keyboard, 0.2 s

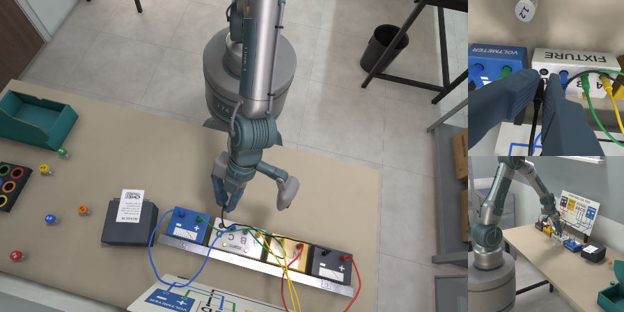R 15 711 190, -16 92 -35, 88 -3 -48, 10. Base. Camera 830, 4 91 42, 100 -4 0

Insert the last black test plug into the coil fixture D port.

> a4 f11 s13 k2 e2 x3
